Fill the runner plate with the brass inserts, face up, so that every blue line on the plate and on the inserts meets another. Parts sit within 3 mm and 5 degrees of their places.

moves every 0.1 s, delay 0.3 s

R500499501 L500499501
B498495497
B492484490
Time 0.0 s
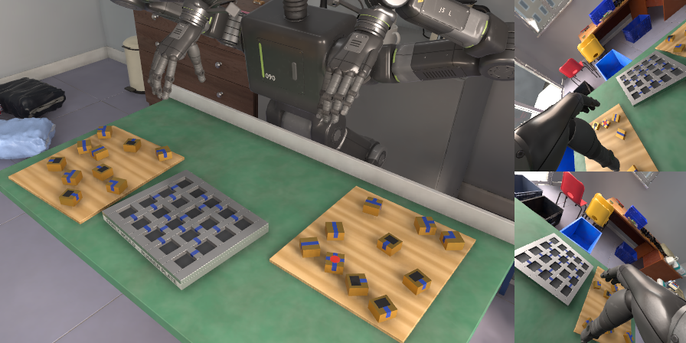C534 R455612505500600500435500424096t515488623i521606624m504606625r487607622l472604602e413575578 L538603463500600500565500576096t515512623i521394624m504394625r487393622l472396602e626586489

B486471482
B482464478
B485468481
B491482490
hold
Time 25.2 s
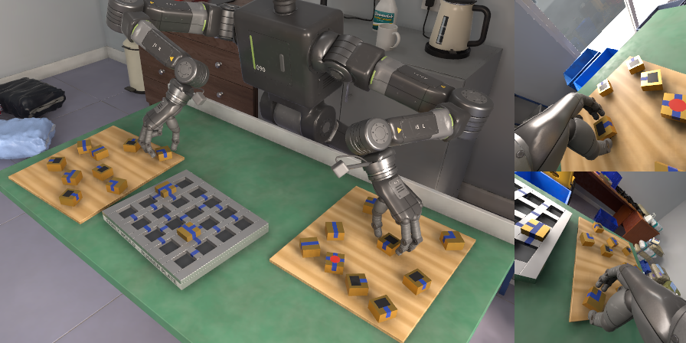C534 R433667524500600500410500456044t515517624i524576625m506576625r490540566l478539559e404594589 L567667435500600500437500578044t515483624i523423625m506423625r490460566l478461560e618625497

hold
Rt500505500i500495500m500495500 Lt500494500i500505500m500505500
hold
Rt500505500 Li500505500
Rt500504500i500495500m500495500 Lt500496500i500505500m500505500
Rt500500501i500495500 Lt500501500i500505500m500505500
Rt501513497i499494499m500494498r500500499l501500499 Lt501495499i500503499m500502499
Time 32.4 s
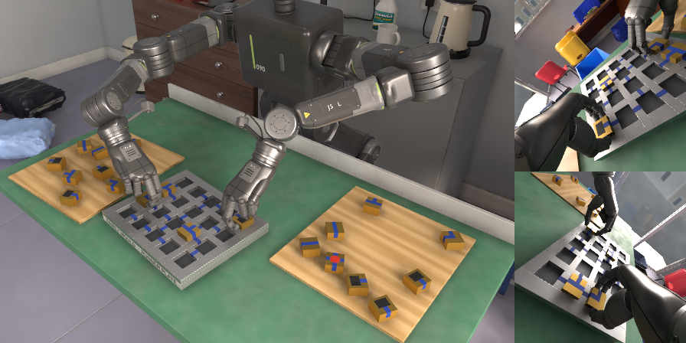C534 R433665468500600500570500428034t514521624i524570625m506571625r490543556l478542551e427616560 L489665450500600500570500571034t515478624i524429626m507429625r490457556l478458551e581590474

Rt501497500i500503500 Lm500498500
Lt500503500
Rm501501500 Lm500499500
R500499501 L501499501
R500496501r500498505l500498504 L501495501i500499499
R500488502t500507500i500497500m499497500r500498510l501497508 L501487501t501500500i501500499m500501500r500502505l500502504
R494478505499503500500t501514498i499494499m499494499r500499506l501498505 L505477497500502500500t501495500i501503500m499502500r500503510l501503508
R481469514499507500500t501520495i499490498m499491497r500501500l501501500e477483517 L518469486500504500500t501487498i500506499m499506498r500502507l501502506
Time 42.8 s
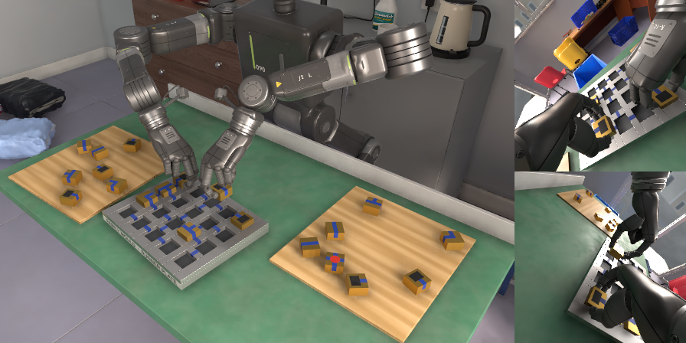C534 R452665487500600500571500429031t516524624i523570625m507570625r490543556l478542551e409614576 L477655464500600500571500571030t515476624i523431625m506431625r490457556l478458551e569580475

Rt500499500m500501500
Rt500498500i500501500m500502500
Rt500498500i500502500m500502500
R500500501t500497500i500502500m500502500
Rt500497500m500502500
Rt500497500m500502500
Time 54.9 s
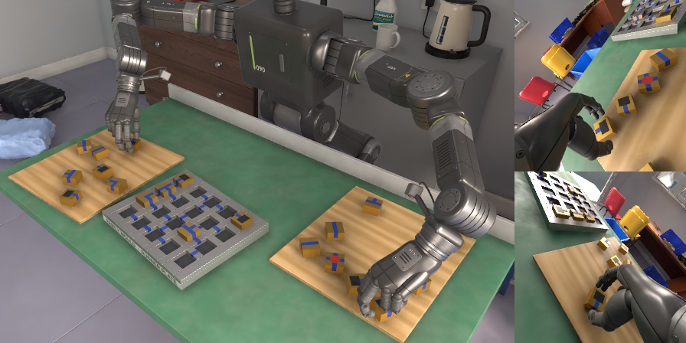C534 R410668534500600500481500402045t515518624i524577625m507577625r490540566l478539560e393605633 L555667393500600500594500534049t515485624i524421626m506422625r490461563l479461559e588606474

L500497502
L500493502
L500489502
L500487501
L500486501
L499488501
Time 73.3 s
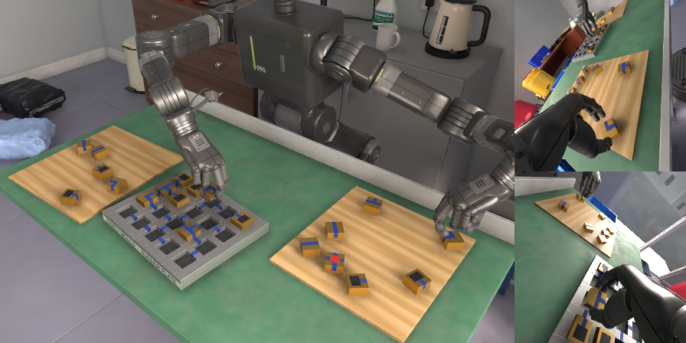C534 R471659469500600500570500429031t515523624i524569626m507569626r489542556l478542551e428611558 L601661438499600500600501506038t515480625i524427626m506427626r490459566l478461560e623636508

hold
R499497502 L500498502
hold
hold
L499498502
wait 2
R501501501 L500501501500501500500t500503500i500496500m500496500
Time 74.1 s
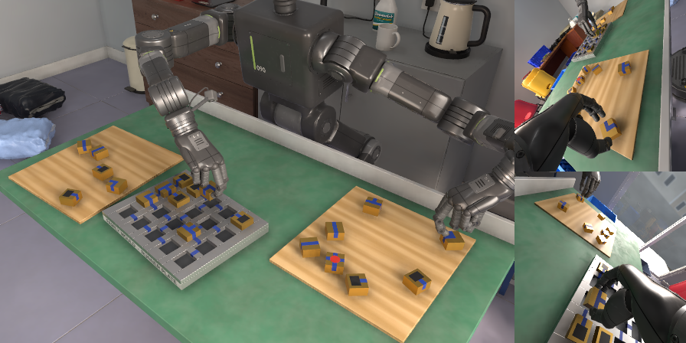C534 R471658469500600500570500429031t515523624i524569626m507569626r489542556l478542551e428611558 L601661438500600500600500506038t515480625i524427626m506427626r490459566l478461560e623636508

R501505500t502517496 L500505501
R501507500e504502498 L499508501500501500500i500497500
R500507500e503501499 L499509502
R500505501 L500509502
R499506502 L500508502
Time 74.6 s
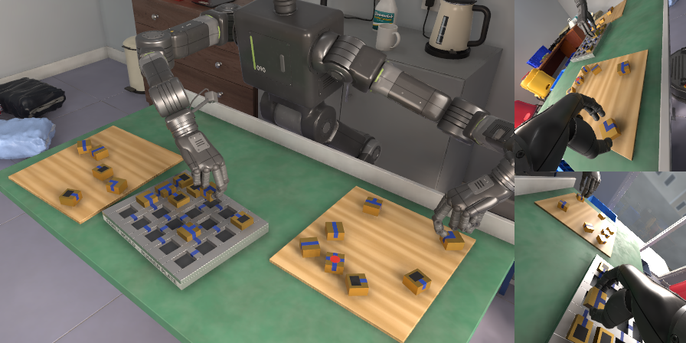C534 R471659469500600500570500429031t515523624i524569626m507569626r489542556l478542551e429612558 L601662438500600500600500505041t515481624i524425626m506425626r490459566l478461560e623636508

R500505501 L500505501
R500506501 L500503501
R500505502 L500501501
L500500502
hold
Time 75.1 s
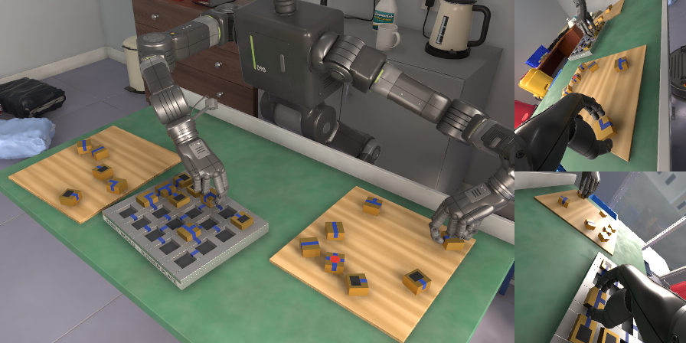C534 R471663468500600500570500429031t515523624i524569626m507569625r489542556l478542551e429613558 L601667438500600500600500505044t515483624i524423626m506423626r490459566l478461560e623638509

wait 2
R500500501t501513497i499494498m500495498 Lt500496500i500504500m500504500
Rt500504500i500498500m500498500 Lt500494500i500506500m500506500
Rt500499500i500501500m500501500 Li500506500
Rt500498500i500502500m500501500 Lt500495500i500506500m500506500
Rt500498500i500502500m500502500 Lt499500500i500502500m500502500
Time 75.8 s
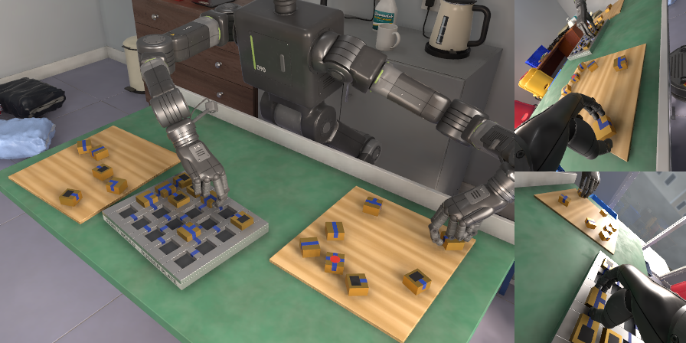C534 R471665468500600500570500429031t515523624i524569626m507569625r489542556l478542551e429614558 L601668438500600500600500505043t515482624i524424626m506424626r490459566l478461560e623638509

Rt500498500i500503500m500503500 Lt501485496i499508498m500508497r500500499l501500499
Rt500497500i500504500m500504500 L500499501t503470490i498515496m499514494r500500497l501500497
Ri500504500m500504500 Lt504462485i498519494m499518492
Rt500496500i500504500 Lt504465486m499517493r500500497
Rm500502500 Lt503465486i498519494m499518493r500500497l501500497
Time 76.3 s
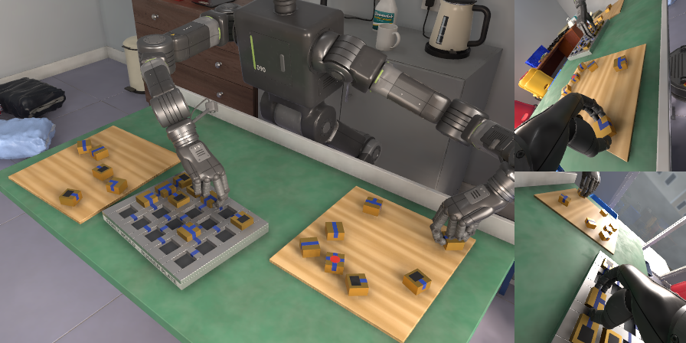C534 R471665468500600500570500429035t515521625i524571626m507571625r489542556l478542551e429614558 L601668438500600500600500505033t515477625i524430626m506430626r490459566l479461559e623638509

Lt503467488m499517494
R500499501 Lt503470489i498517495m500516494r500500497
Rt501496500 Lt502474491i498514496m500513495r500500497l500500498
R501498501 L500499501t502478494i498512497m500511496l500500498
R500496501t500502500i499499500m500499500r501498510l501497508 Lt501482495i498510497m499509497r500499497
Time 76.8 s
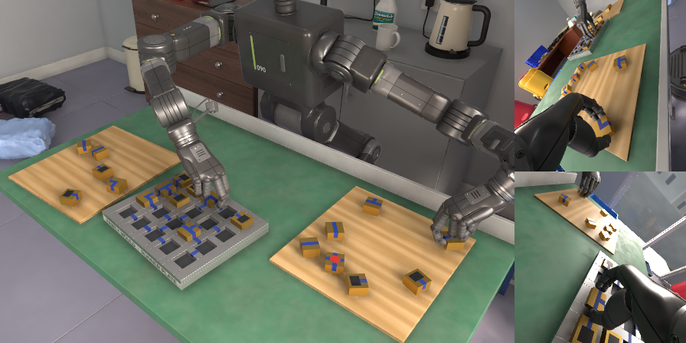C534 R471665468500600500570500429041t515520624i524575625m507575625r489542556l478542551e429614558 L601668438500600500600500505030t515475624i524431625m506430625r490460561l479461555e623638509

R500490501500501500500t500510499i499495499m500495499r501498508l501498507 L500498501t501484496i499509498m499508498l500499498
R497481503500503500500t501519496i499491498m499491497r500499504l501499504 L500495501t501485496
R488472510499508500500t502524494i499489498m499490497r500500497l500501498 L499486501t501482495i499510498m500509497r500499499
R475469519499515500500t500493501i501502501m500502501r500500502l500500502e473473522 L492477501500499500500t502477494i498512497m500511496l500499500
R463474527500519500500t499485503r500500502l500500502e466472532 L471472501500496500500t502475492i498514496m500513495r499499499
R457483531500521499500r500500502l500500502e466475536 L449473500500492500500t502474492r499499499l500499500
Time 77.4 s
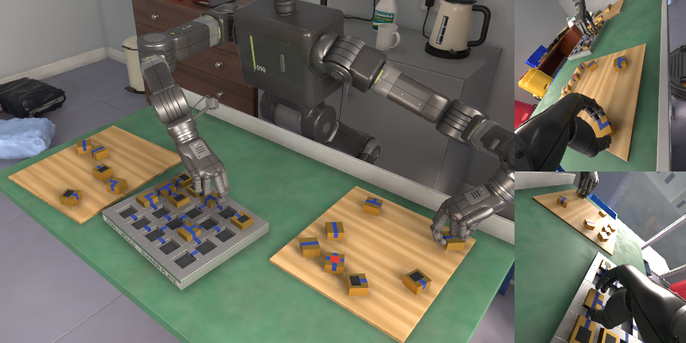C534 R471663468500600500570500428035t515523624i523573625m507573625r490540564l479539558e429612558 L601668438500600500600500505031t515476624i524430625m506430625r490459557l479460552e623638509

R455492532500522499500i500503500r500500502l500500501 L435480499500490500500
R456495531500523500500m500501500 L430487497500489500500r500499499e497492491
R458498531501523500500 L428494497500489500500e496488488
R458498531501523500500 L427496498500488501500e495483485
R458498530500523500500 L427497498499487501500
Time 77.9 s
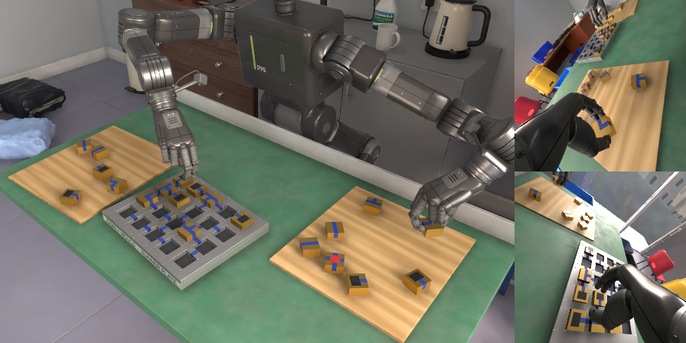C534 R453651480500600499543499410037t515521624i524573625m506573625r490540564l479540558e412600574 L584657437500600500599500514030t515476624i524431625m507431625r490458556l478459551e622636507

R459498529500522500500 L428498498499487501500t502475493i499513497m499512496
R459499529500523500500 L426498498499487501500
R460499529500523500500e491491530 L428497498499487501500
R459499530500523500500e493491528 L427497498499487501500t502477493i498512497m499511496
R459498530500522500500e494493528 L428498497499487501500t502479494i498511497m500510496
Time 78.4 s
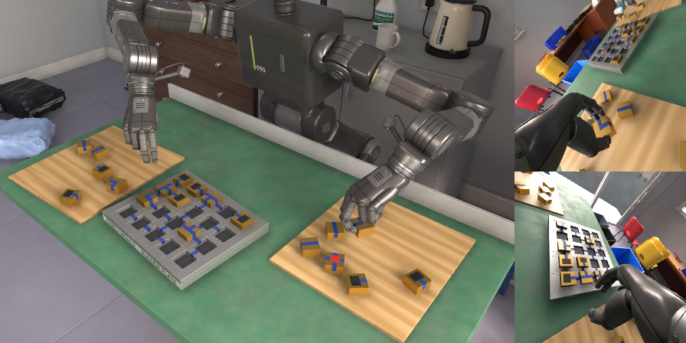C534 R432651495500600499504499400038t515520624i524573625m506573625r490540566l479539559e402593593 L547656435501600501594499534030t515476624i524431625m507431625r490457556l478459551e618626498

R458501531501522500500 L428499498499487501500t502481495i498510498m500509497
R456500531501522500500 L427498497499487501500
R455503532500522500500 L427497497499488501500
R456508532500522500500e496502524 L429498497499489501500i499510497e428468480
R462515529501520500500 L433497497499490501500e431481485
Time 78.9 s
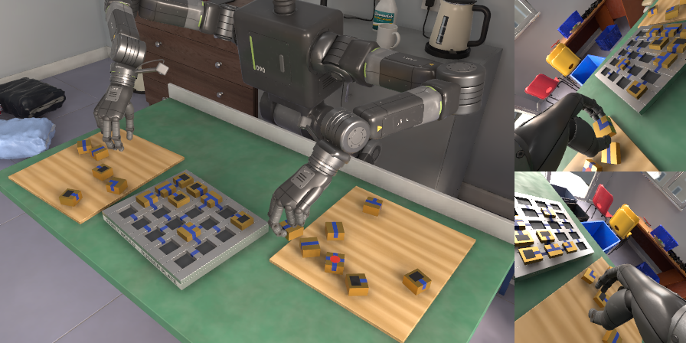C534 R413651508500600499469499405039t515520624i524573625m506573625r490540566l479539559e398590608 L514656434501600501585499552030t515476624i524431626m506431625r490457556l478459551e601600481

R470518522501516501500 L441499498499492501500t502483495m499508497e437487491
R482520514500511501500 L459503498499494500500t502482495m499509497e454495495
R492516506500506501500 L476505498499496500500t502479494i499511497e471498498
R500507502 L491502499t502474492i499513497m500512496
Lt503471491i499515496m500513495
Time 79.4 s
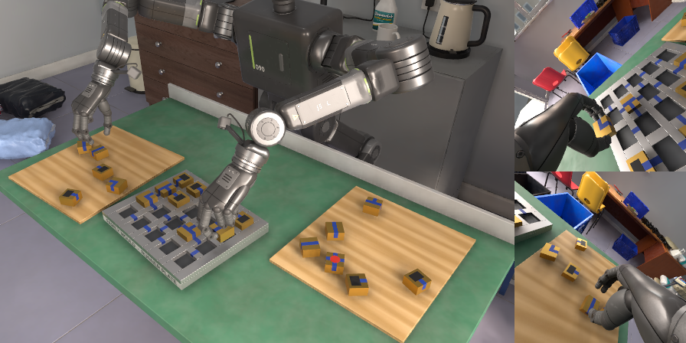C534 R391657523500600500435500424039t515520624i524573625m506573625r490540566l479539559e396592620 L477656432500600501573499568031t515476624i523431625m506430625r490457556l478459551e567585472

R502499501500500500500 L501498500m500514495
hold
R500499501 Lt502473491i498514496m499513495
Lt502476493i498513497m499511496
R500499501t500497500i500503500m500504500 L501499501t502479494i498511497m499510497
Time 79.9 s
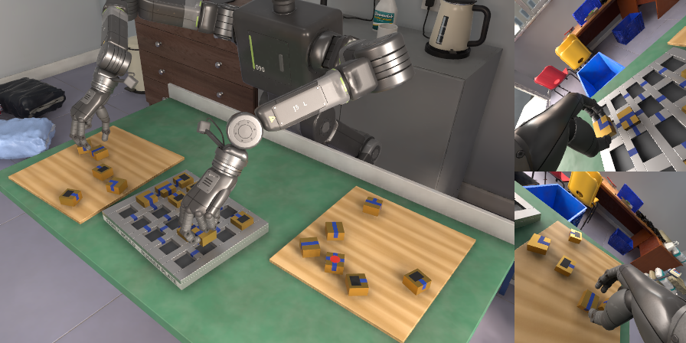C534 R388661525500600500431500428039t515520624i524573625m506573625r490540566l479539559e395594620 L470658432500600500571500571030t515476624i524431625m507431625r490457556l478459551e559585472

R502503500 L501503500t502480494
R503507500500499500500m500503500 L501507500t502480495i498510497m500509497
R502510500 L500508500t501481495
R501510501 L500507500
R500509501 L500505501t502479494i499511498m499510497
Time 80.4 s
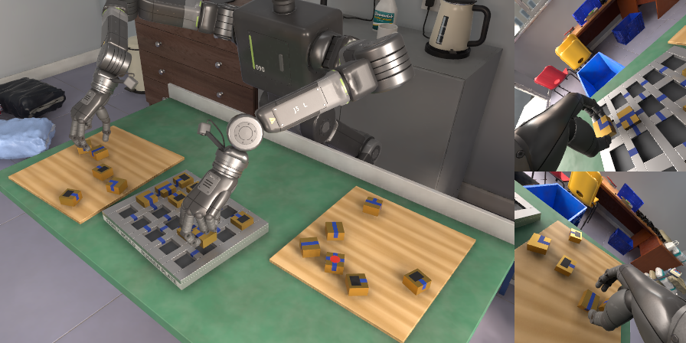C534 R389662524500600500431500428044t515518624i524576625m506577625r490540566l479539559e395594619 L470660431500600500571500571031t515476624i524431625m506431626r490457556l478459551e559585471

R501507501 L501505501t502477493i499512497m499511496
R500504501 L500505502t502476493
R501503501 L501506501t502477493
L500503501
hold
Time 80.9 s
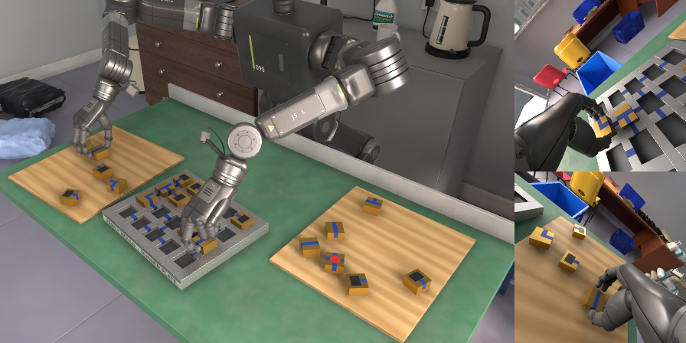C534 R389667524500600500431500427045t515517624i524576625m506577625r490540566l479539559e395597619 L470664431500600500571500570030t515476624i524431626m506431626r490457556l478459551e558587471

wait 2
Rt500501500
R500499501t500506500i500495500m500495500 L501500501t501489498i499505499m500505499
Lt500501500i500499500m500500501
Rm500495500 Lm500499500
Rt500504500i500495500m500495500 Lt500501500i500498500m500498500
Rt500499500i500498500m500498500 Lt500501500i500498500m500497500
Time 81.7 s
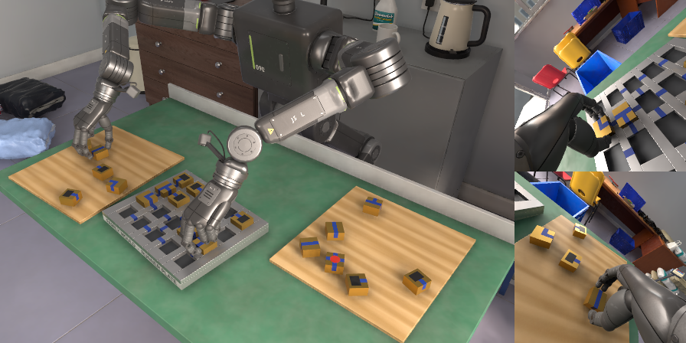C534 R389668524500600500431500427044t515518624i524576625m506577625r490540566l479539559e395597618 L470665431500600500571500570030t515476624i524431625m506431625r490457556l478459551e558587471

Rt501515497i499493499m500493498r500500499l500500499 Lt500502500i500497500m500497500
Rt503530490i498487496m499487495r500500497l500500497 Lm500497500
Rt504540483i498481494m499482492l501500497 Lt500502500i500497500m500497500
Rt504538484r500500497 Lt500502500
Rt504538484i498479494m499481493r500500497l501501498 Lt500502500
Rl500500498 L500499500t500502500m500499500
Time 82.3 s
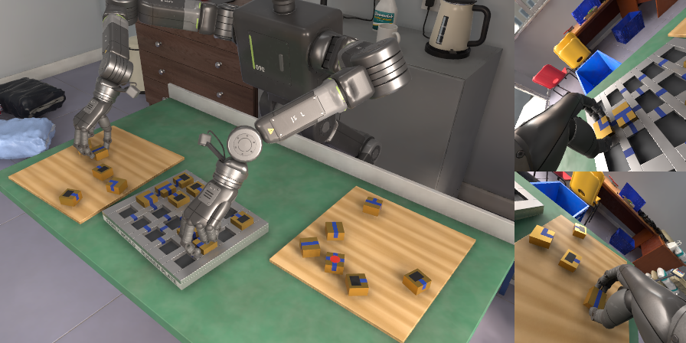C534 R389668524500600500431500427032t515523624i524570625m507570625r490540565l478539559e395598618 L470665431500600500571500570036t515479624i523428625m506428625r490457556l478459551e558587471

Rt503534486i498481494m499482493r500500497l500500498 Lt500502500
Rt503530490i498484496m500485495r500500497l500500498 L500494501
R500498501t502524493i499487497m500488496l500501498 L501487501t500498500i500501500m500501500r500503510l501502508
R501491501t501519495i499490498m500491497r500501497l500501498 L508477499500503501500t500490499i500504499m500504499r500502509l501502507
R502482500t501516496i499492498m500492498l500501498 L520470495500507500500t501483497i499508499m500508498r500501505l501501504
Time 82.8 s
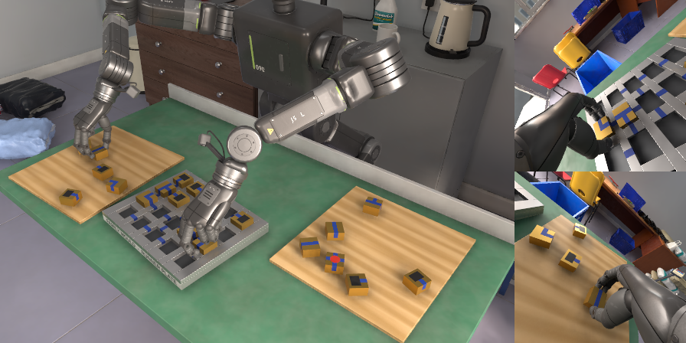C534 R389668524500600500431500427030t515525624i524570625m506570625r490540561l479540555e395598618 L470665431500600500571500570040t515481624i523426625m506426625r490457556l478459551e558587471

R513474490t501513497i499493498m500494498 L534471491500510500500t500501500i501500500m500500501r500500502l500500502
R529472475t501514497m500493498r499501499l500501499e507484472 L544479487500512500500i500497501m500497501r500500502l500500502
R543477461500500500500t501520495i499490498m500491497e511484456 L549489485500513500500t499510502r500500502l500500502
R549485455500501500500t502525492i499488497m500488496r499502499e516488445 L551494483500513500500r500500502l500500501
R551491454t502528491i498487496m499487495e520493442 L551496484500514500500
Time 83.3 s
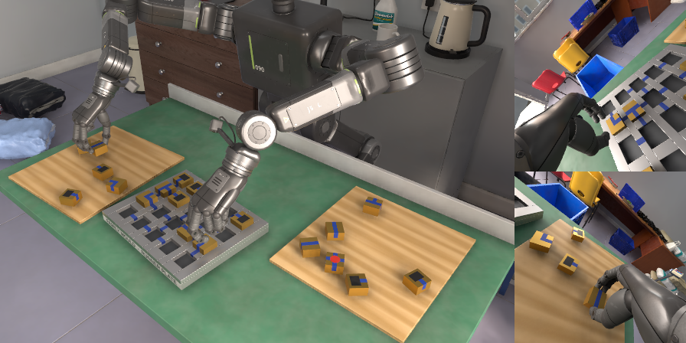C534 R389664524500600500431500427031t515524624i524570625m506570625r491541557l478541552e395595618 L475656429500600500575500566024t516470623i523431625m506431624r490459563l479460557e567586472

R552495455i498486496m499486495e524495443 L551499485500515500500
R552497455e528499443 L551499485500515500500
R552497455499501500500e533500444 L551498485500515499500
R552499455e537505445 L551499486500515499500
R551498455t503526492e542506447 L550499486500515500500
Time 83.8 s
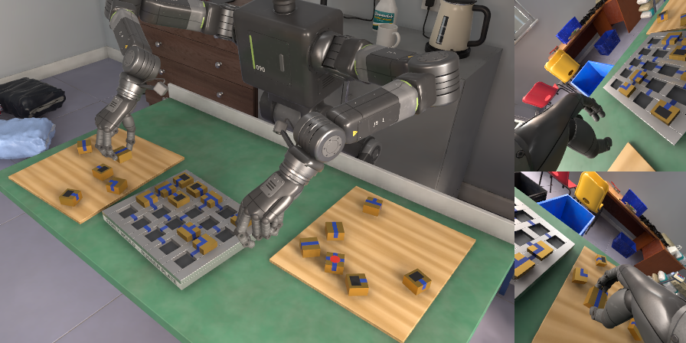C534 R411656504500600500431500428031t515524624i523570625m506570625r490543556l478542551e403590593 L500652421500600500588500548038t515480625i523427626m506426625r490460566l479461559e588595475

R551498455e544512451 L550501485500514500500
R551497455i499487497m500487496e545526453 L549503485500514499500
R550499457499501500500t503525492m500488496e546539457 L546510487500513499500
R544499461t502525493e548539463 L538515489499511500500
R534502471t502524493i499488497e544530471 L527518493499508500500e493502496
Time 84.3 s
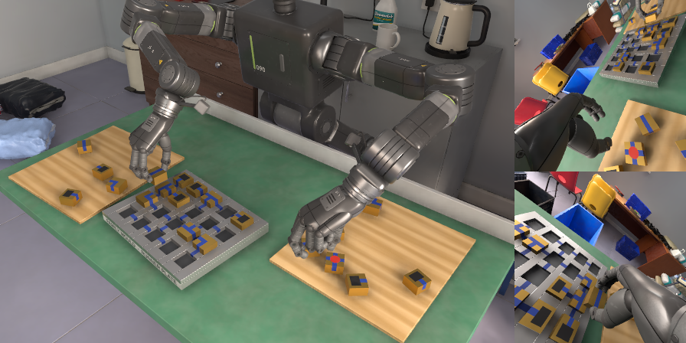C534 R440656478500600500430500429031t515524624i523569625m506570625r490543556l478542551e422592566 L528652413499600500598501521038t515480625i523427626m506426625r490460566l478461559e596602478

R522505482t502523493i499489497m499489496 L514516498500505499500e492498496
R510504492t502521494 L504509501e493497496
Rt502520495i498490498m499490497
R500499501
hold
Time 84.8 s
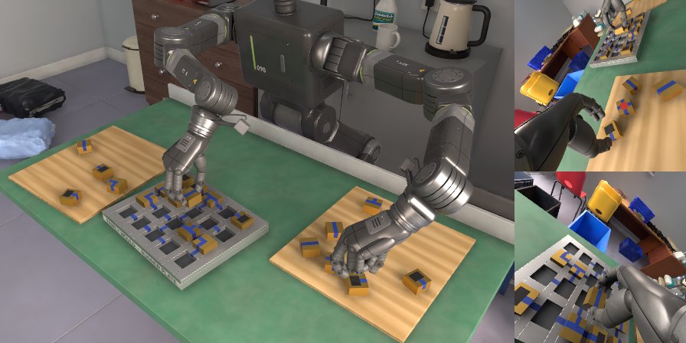C534 R461657460500600500429500429031t515524624i524569625m507570625r490543556l478542551e443607551 L545660407499600500600501505038t515480625i523427626m506426625r490460566l478461559e595604477

R501498501500500500500t502520495
hold
R500498502t502518495i500491497m500491497
R499499502t501517496i500491498m500492497 L500499502t500502500i500498500m500498500
R499503502i499492498 L500503501t500503500i500497500m500497500
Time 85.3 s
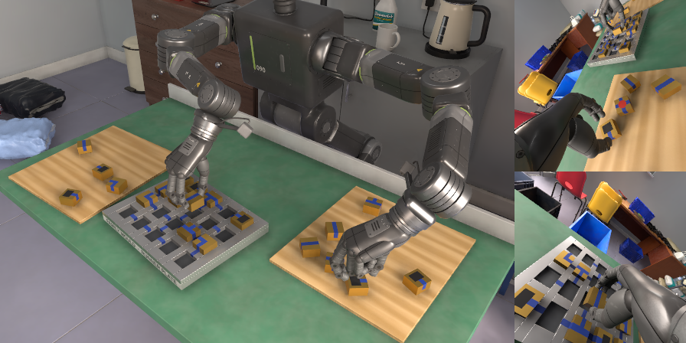C534 R461658459500600500429500429031t515524625i523569626m506570625r490543556l478542551e444608550 L545661407500600500600500504038t515480625i523427626m506426625r490460566l478461559e594603477

R499506502t501519495i499491498m499491497 L501507501500501500500
R500508502t502520495i499490498 L501509501
R500507501 L500509502
R500505501m500490497 L500507502
R500505502 L500506502
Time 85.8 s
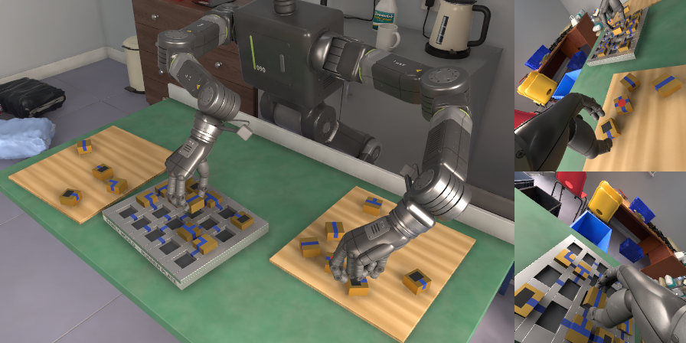C534 R461660459500600500429500429031t515524625i524569625m507570625r490543556l478542551e444609550 L545663407500600500600500504043t515482625i523424626m506424625r490460566l478461559e594604477

R500506502e503511499 L500504502
R500506502t501518495i498491497m499492497e503513499 L499502502
Rt502517496i499492498
R500500501t501516496
Rt502519495i499491498m500491497
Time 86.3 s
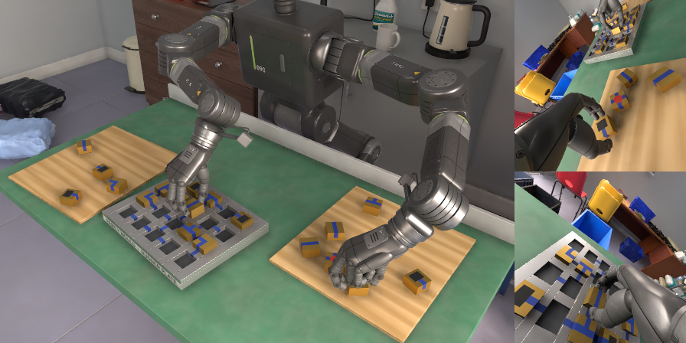C534 R461664459500600500429499430031t515524625i524569626m507569625r490543556l478542551e444611550 L545667407500600500600500503044t515483625i523424626m506423625r490460566l478461559e593605476

Rt502523494i499489498m500490497
Rt502522494i499490497 Lt500498500i500501500m500501500
R500500501t501510498i499495499m499495499 L500499502t500493500i500506500m500505500
Rt500499500i500501500m499500500
Rt500499500m500501500 Lt500494500i500506500m500505500
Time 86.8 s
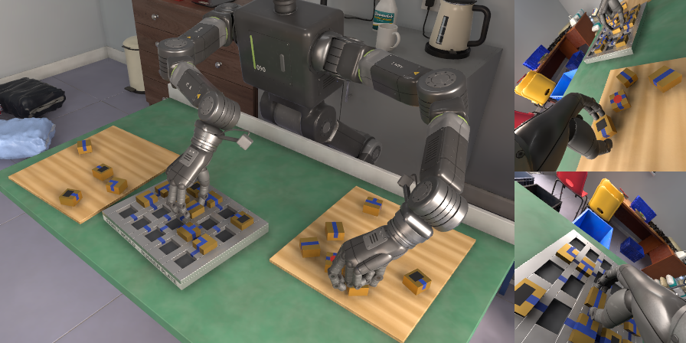C534 R461665459500600500429500429031t515523625i524569626m507569625r490543556l478542551e444614550 L545668407500600500600500503044t515483625i523424626m506423625r490460566l478461559e593605476

Rt500498500i500502500m500502500 Lt500499500i500505500m500505500
Rt500498500i500502500m500503500 Lt501491498i500505499m500504499r500500499
Rt500497500i500503500m500503500 Lt502475493i499512497m500510496r500500497l500500498
Rt500497500i500503500m500503500 Lt504462485i498518494m499516493l501500497
Rt500497500i500503500 Lt504465487i498517495m499515494r500500497
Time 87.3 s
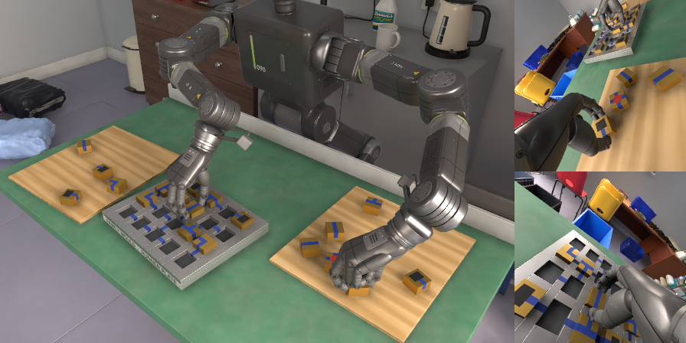C534 R461665459500600500429500429034t515522625i524571626m506571626r490543556l478542551e444614550 L545668407500600500600500503033t515477625i524429626m506429626r490460566l478461559e593605476

Rm500502500 Li498518494m499516494r500500497l501499497
Rt501497500 Lt503467488i498517495m500515495r500500497
R499499502t501496500 Lt503470489i498516495m500514495r500500497l500500498
R499498501 L500499502t503474491i499514496m500512496r500500497l500500498
R499493501 L500498502t502477493i499512497m500510497l500500498
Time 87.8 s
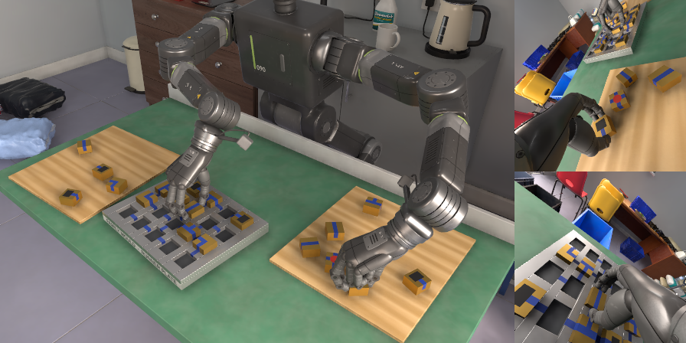C534 R461665459500600500429500429039t515520624i524574626m506574625r490543556l478542551e444614550 L545668407500600501600500503030t515475624i524430625m506430625r490460563l479460556e593605476

R500485502m500499500 L500497502t502480494i499511497m500509497r500499497l500499498
R490476504500498500500i500499500 L500490502t502481495i499510498l500499498
R475470507500495500500t500502500r500500503l500499501 L499481502499499500500t502482495m499508497
R458472510500492500500r500499504l501498505 L483473505499495500500t502481495r500499499l500499499
R449480513500490500500t500503500r500498507l500498504 L461471509500491500500t502480494i498511497m499509497l500499499
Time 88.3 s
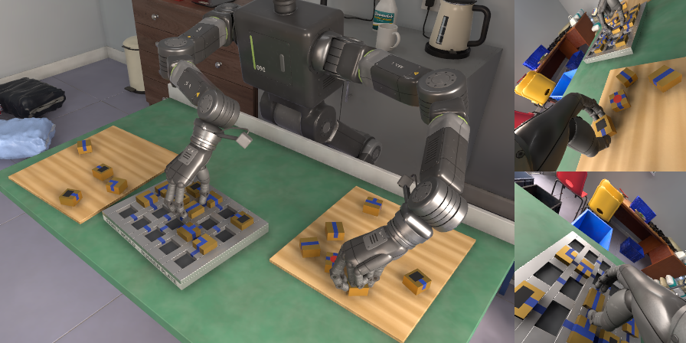C534 R461663459500600500429500429043t515517624i524575626m506575625r490543556l478542551e444612550 L545668407500600500600500503030t515476624i524430625m507430625r490460558l479460553e593605476

R444490514500489500500l501498504e463497523 L442475512500487500500t502478494i498512497m500510497r499499499
R442495514500489500500r500500503l500499504e465499524 L434483513500484500500t502477494r499499499
R442497513500488500500r500500502l501500504e469502524 L430491514500481500500t502475492i499514496m500512496
R444498513500488499500r500500502e474506522 L430495514500480501500t503474492r500499499
R443498514500488500500r500499503e478506521 L430496515499481501500t502475492
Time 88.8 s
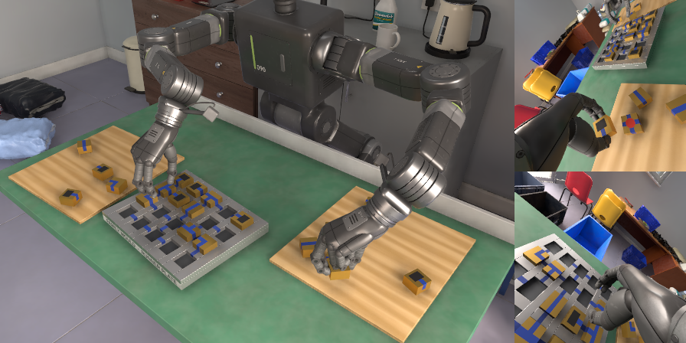C534 R444652462500600500438500422040t516519624i524574626m506574625r490541561l478540555e428608558 L535659409500600500599500512031t515476624i524430626m506430625r490458557l478458551e593601477

R443499514499488500500r500500501e481507519 L430497515499481500500m499511496
R443501514499488500500r500499501e485507516 L429497515499481500500t503476493i498513497
R442504514500489500500 L428497514500481501500
R447509513500490500500 L433498513500483501500
R455515511500491500500 L439499511499485500500t503477494i498512497m500510497e437489504
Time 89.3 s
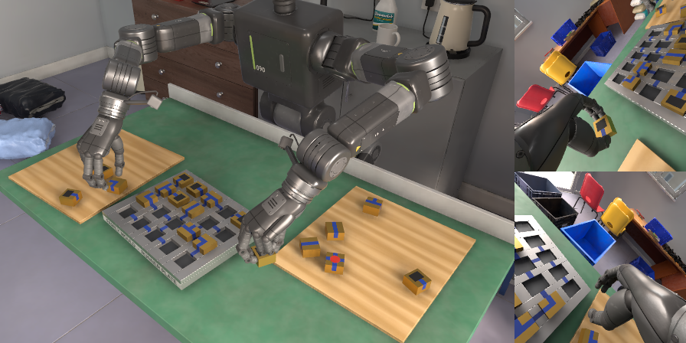C534 R412652469500600500457500409039t516520624i524574626m506574625r490541566l479539559e415610570 L497656415501600500589499545030t515476624i524431625m507430625r490457556l478458551e578589473

R469519508499494500500 L453501509499488500500t502478494e453501502
R484517505499496501500 L469504507499492501500e472509499
R496511503 L486504504500496501500t502479494i499511497m499509497e486509498
R500504502 Lt502480494e495507498
R501500502 Lt502480495
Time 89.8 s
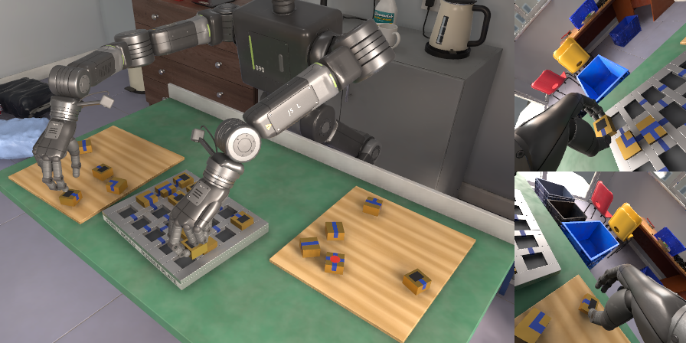C534 R387658474501600500473500404039t516520624i524574626m506574625r490540566l479539559e412615573 L465657421501600500573499568030t515476624i524430626m507430625r490457556l478458551e547580474

hold
Lt502479494i499512497
hold
hold
hold
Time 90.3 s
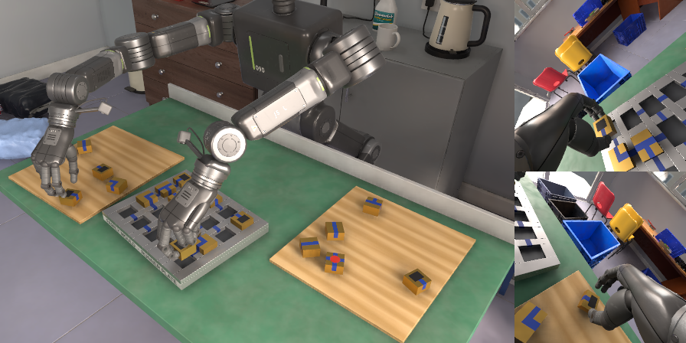C534 R386661474500600500474500403039t516520624i524574626m506574625r490540566l479539559e412617574 L461658422500600500571500570031t515476625i524430626m506430625r490457556l478458551e545582473

R502498502
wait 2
R500500502t499500500i500501500m500501500 L500499502
R500503502500499500500t499497500i500503500m500503500 L500503502500499500500
R501508502500498500500 L501507502e498508497
R501510502500498500500 L500508502e499509497
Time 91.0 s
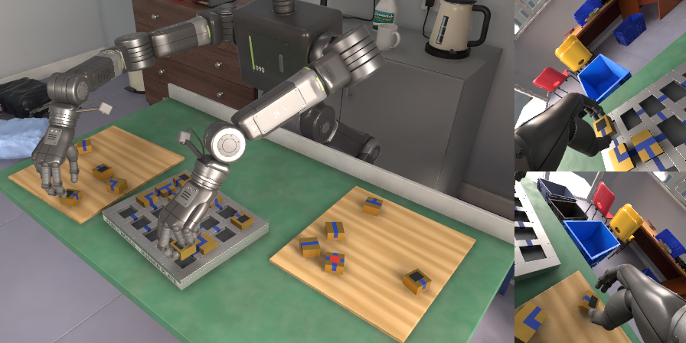C534 R386661474500600500474500403039t516520624i524574626m506574625r490540566l479539559e411617574 L461658422500600500571500570031t515476624i524430626m506430625r490457556l478458551e545582473

R501510502t500499500 L500507502e500509497
R500507502 L500505502e498508497
R500507503 L501505502e498506498
R500505502 L501505501e496506498
R501502502 L500505501e496505499
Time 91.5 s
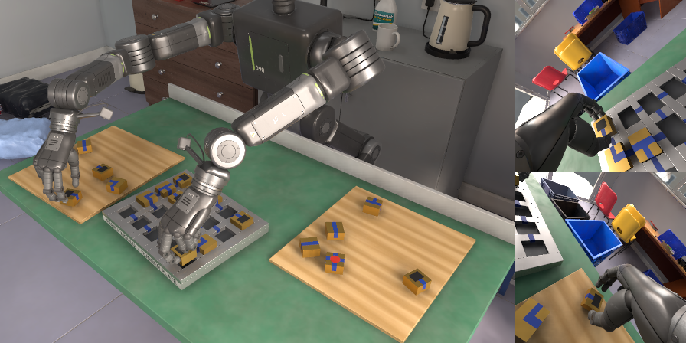C534 R386665474500600500476500403045t515517624i524576626m506577625r490540566l479539559e412619574 L461662422500600501570500571031t515476624i524430626m506430625r490457556l478458551e545585472

R501501502 Le496506498
R500499502 L500499502t502478494i498512497m500510497
Lt502477493
hold
hold
